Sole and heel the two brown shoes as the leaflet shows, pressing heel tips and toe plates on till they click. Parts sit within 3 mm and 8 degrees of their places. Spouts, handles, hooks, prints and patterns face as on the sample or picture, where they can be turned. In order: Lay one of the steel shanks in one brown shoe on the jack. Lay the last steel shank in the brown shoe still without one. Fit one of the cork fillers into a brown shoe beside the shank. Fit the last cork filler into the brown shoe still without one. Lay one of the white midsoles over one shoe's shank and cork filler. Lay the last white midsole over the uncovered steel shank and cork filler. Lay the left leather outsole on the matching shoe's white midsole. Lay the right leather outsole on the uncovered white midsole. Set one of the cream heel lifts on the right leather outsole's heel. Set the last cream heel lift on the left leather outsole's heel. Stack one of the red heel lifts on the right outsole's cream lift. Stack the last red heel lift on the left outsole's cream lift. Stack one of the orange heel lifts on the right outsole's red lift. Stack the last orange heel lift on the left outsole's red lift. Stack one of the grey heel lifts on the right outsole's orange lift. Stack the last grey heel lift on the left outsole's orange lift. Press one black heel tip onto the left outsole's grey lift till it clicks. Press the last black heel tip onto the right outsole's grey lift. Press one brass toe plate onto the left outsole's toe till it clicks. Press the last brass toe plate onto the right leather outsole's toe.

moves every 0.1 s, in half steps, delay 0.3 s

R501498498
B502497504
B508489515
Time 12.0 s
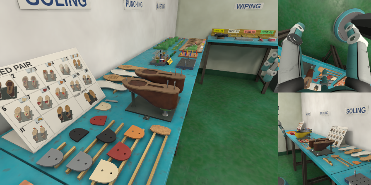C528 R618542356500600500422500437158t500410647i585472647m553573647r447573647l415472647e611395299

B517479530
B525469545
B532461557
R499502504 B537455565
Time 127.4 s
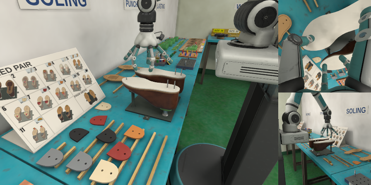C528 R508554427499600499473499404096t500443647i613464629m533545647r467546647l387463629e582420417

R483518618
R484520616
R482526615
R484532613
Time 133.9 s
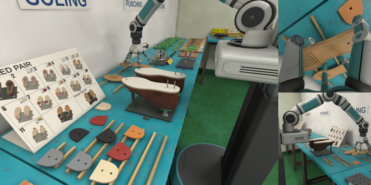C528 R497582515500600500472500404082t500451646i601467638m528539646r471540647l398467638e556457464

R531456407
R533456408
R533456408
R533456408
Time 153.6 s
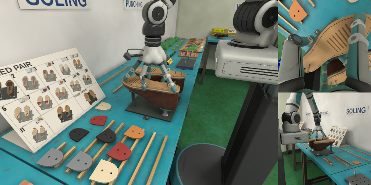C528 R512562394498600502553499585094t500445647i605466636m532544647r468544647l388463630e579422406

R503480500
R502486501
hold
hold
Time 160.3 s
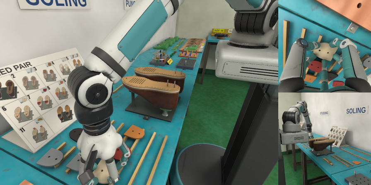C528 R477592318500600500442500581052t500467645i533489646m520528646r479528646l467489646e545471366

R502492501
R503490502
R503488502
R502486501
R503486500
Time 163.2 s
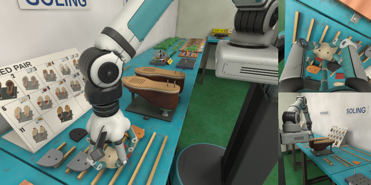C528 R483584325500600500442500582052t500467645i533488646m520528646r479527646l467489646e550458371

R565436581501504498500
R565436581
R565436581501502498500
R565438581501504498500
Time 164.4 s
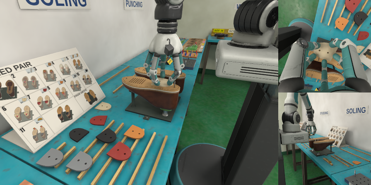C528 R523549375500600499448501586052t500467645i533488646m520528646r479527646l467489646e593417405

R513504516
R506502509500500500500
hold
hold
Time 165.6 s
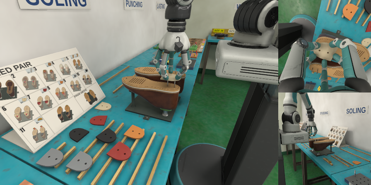C528 R531550385500600500449500586052t500467645i533488646m520528646r479527646l467489646e600416409

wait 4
R502502501
R502506501
R502510501
R503512502
R503514502
R502516501
R502520501
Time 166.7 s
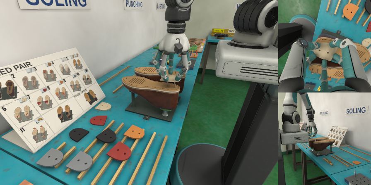C528 R531551385500600500449500586052t500467645i533488646m520528646r479527646l467489646e599416409

R502522501
R500520503
R502518501
R502510501
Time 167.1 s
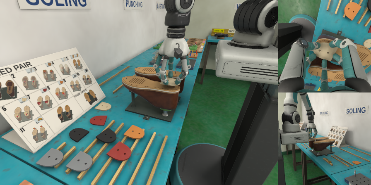C528 R531555385500600500449500586052t500467645i533488646m520528646r479527646l467489646e596417408

R502504501
hold
hold
hold
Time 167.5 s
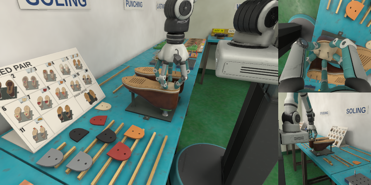C528 R531559385500600500449500586052t500467645i533488646m520528646r479527646l467489646e592417407

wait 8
Ri494503498
Rt500498501i496502499m498498499r502498499l503501499
Rt500495501i501500500m501502500r499502500l498500500
Rt500493501i505499500m503505500r497505500l495499500
Rt500494501m504505501r497506501l494499501
Ri506499501m503504501l494498501
Ri502500500r499502500l497499500
hold
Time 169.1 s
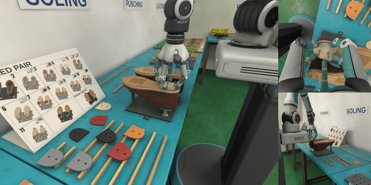C528 R531559385500600500449500586057t500463646i534488646m521529646r478529646l466489646e592417407

hold
R502490501
R502480501
R502466501l501500500
R502458501
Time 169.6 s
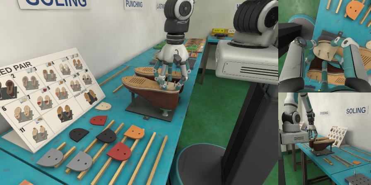C528 R531559385500600500449500586065t500460647i538488646m524533647r476533646l461487646e592417407

R502462501
R502474501
R502486501
hold
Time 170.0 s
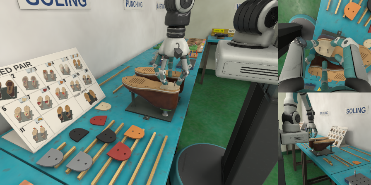C528 R531553385500600500449500586065t500460647i538488646m524533647r476533646l461487646e598416408

hold
hold
B499502500
B497508500
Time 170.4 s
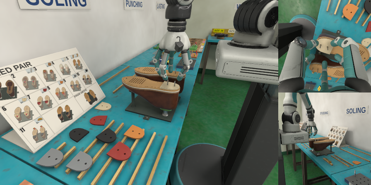C528 R531549385500600500449500586065t500460647i538488646m524533647r476533646l462487646e600416409

B493517500
B489525500
B486532500
B484538500
B482543501
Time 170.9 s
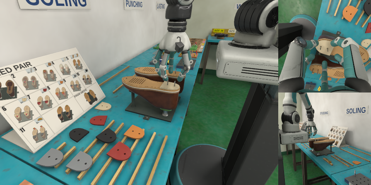C528 R531549384500600500449500586065t500460647i538488646m524533647r476533646l462487646e600416406

B481545501
B480546500
B481544500
B482542500
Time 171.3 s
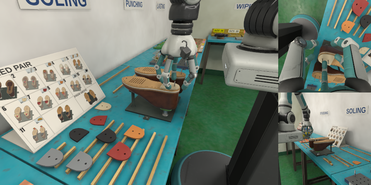C528 R531550365500600500449500586065t500460647i538488646m524533647r476533646l462487646e600416389

B484537501
B487531500
B490524500
B493516500
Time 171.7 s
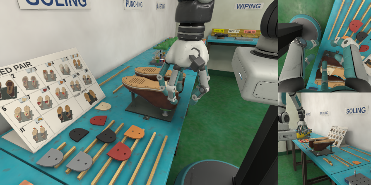C528 R530550344500600500449500586065t500460647i538488646m524533647r476533646l462487646e600416368

B497508500
hold
hold
hold
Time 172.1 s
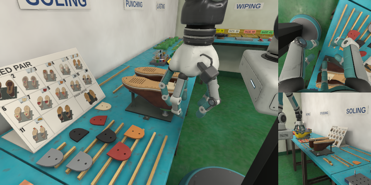C528 R530550332500600500449500586065t500460647i538488646m524533647r476533646l462487646e600416356

hold
hold
hold
hold
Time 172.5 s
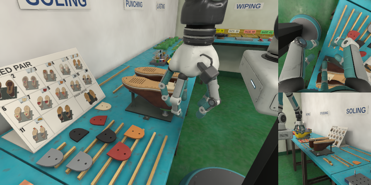C528 R530549332500600500449500586065t500460647i538488646m524533647r476533646l462487646e599416356

R494498508500502500500t500499500i501499500m501501500r499501500l499500500
R485500518500504500500t500495500i505498500m503504500r497504500l495499500
R467502536500508500500t500492500i508497500m505506500r495506500l492497500
R449504555500514500500t500492500i508498500m505506500r495506500l492497500
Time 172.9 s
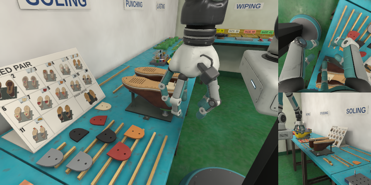C528 R530550331500600500449500586065t500460647i538488646m524533647r476533646l462487646e599416356

R433504570500518500500
R425506579500520500500
R421506584502520501500
R421506584502520501500m500501500
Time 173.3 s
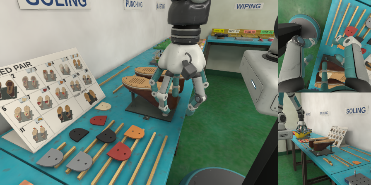C528 R525550336500600500453500588076t500454647i544486647m527537647r473537646l457486646e594417356

R421504584500520503500
R421506584500520503500
R421506584502520501500
R421506584502520501500
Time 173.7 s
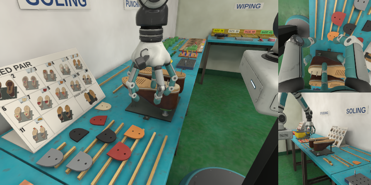C528 R506552355501600500468500595083t500450647i547485646m529540647r471540646l453484646e581420359

R422504582502520501500
R422506582502520501500
R425510579500520500500
R427520576500520500500
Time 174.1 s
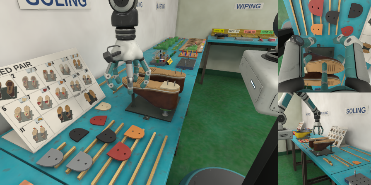C528 R491553371500600500481500598083t500450647i547485646m529540647r471540646l453484646e568427365

R438540567500518503500
R449560555500514503500
R460580543502510501500
R467592536502508501500
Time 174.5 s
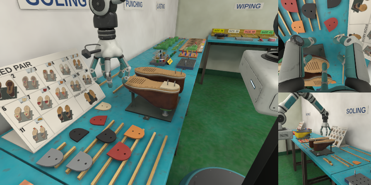C528 R472556390501600499498501600083t500450647i547485646m529540647r471540646l453484646e554437373

R475590529500506503500
R481578523500506503500
R488552516
R493530510502502501500
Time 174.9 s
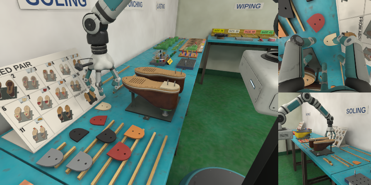C528 R462573400501600500507500600083t500450647i547485646m529540647r471540646l453484646e542452379

hold
R502502501
hold
hold
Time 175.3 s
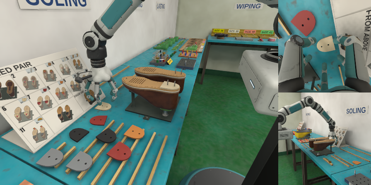C528 R458585404500600500509500600083t500450647i547485646m529540647r471540646l453484646e537461381

hold
R502506501
R502514501
R502528501
R500536503
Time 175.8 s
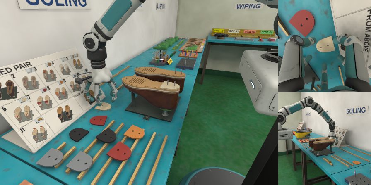C528 R458586404500600500510500600083t500450647i547485646m529540647r471540646l453484646e537462381

R502536504
R503526502499500502500
R502514501
R502506501
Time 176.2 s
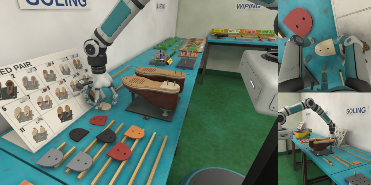C528 R458593404500600500510500600083t500450647i547485646m529540647r471540646l453484646e535465382

hold
hold
Rt500502500i498500500m499498500r501499500l501501500
Rt500505500i495501500m497496500r503497500l504502500
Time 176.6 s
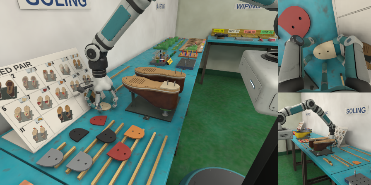C528 R458596405500600500510500600083t500450647i547485646m529540647r471540646l453484646e534468383

Rm497496500
Rt500505500i495501500m497496500r503496500l504501500
Rt500505500i495502500m497496500r503496500l505501500
Rt500505500i495502500m497496500r503496500
Rt500505500i495502500m497496500r503496500l504501500
Rt500505500i499500500m500499500r503496500l499500500
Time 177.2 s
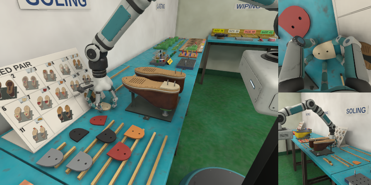C528 R458596405500600500510500600075t500455647i543486647m527537647r473537646l456486646e534468383

Rt500505500i501500500
Rt500505500r503496500
Rt500505500
Rt500499500r503497500
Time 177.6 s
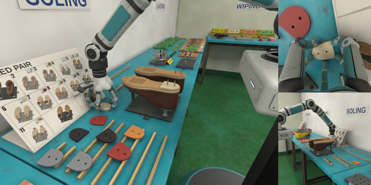C528 R458596405500600500510500600064t500462647i540487647m525534647r477532646l458486647e534468383

Rt500499500r501499500
Rt500504499i494501499m496495499r502496499l505501499
Rt500507498i492502498m495494498r503495498l507502498
R503498500i493502498
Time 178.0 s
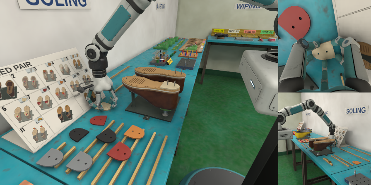C528 R458596404500600500510500600060t500465647i541487647m525534647r479529647l457486647e534468383

Rt500506498
Rm496496499l504501500
R504498501
hold
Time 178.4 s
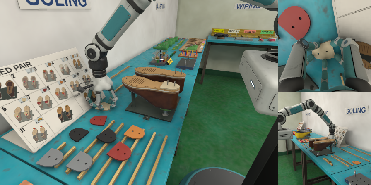C528 R458595405499600500510500600053t500468646i537488646m523531646r480527646l461487645e534468383

R502496501
R502496501
R502494501
R503490500
R503486500
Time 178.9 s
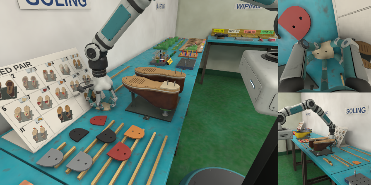C528 R458595405500600500510500600052t500469646i537489646m523530646r480527646l461487646e534468383

R502486501
R502486501
hold
hold
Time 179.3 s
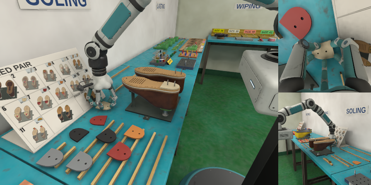C528 R458594404500600500510500600052t500469646i537489646m523529646r480527646l461487646e534467382

hold
R503490502
R503480502
R508464503
R512448501
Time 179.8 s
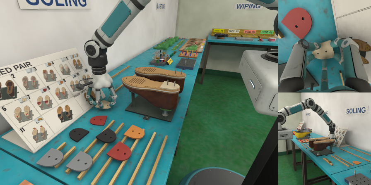C528 R458592404500600500510500600052t500469646i537489646m523529646r480527646l461487646e535466382

R516424502
R522408503
R528396505
R535394505
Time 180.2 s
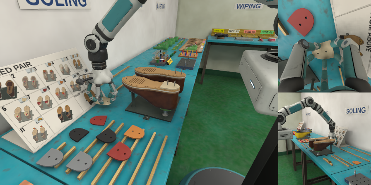C528 R459586405499600500510500600052t500469646i537489646m523529646r480527646l461487646e537461382

R543400508
R552410510
R564426511500500497500
R574442513
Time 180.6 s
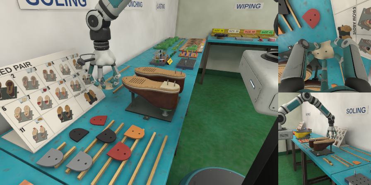C528 R464565405499600500510500600052t500469646i537489646m523529646r480527646l461487646e547446380

R587462515
R598476518
R606490516
R612498518
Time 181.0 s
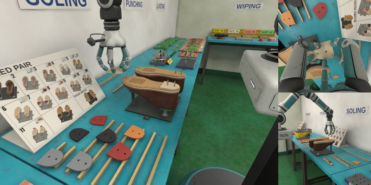C528 R477549408500600500510500600052t500469646i537489646m523529646r480527646l461487646e560434378

R617502519
R620504521
R621508519
R619508518
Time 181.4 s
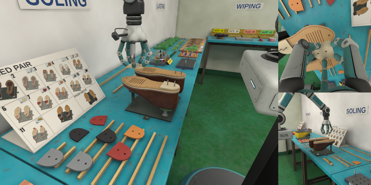C528 R499546411500600500510500600052t500469646i537489646m523529646r480527646l461487646e575425377

R611506517
R601506517
R581506513500502497500
R562504509
